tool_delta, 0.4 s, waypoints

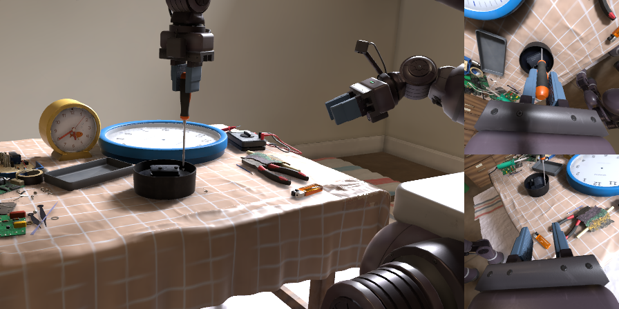R 217 197 1062, -90 42 -6, -7 0 100, 36. L -85 157 1069, 0 100 -1, 89 0 -46, 19. Camera 812, 1 27 96, 100 -4 0

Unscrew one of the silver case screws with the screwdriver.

R500500500 L500500511500500496481
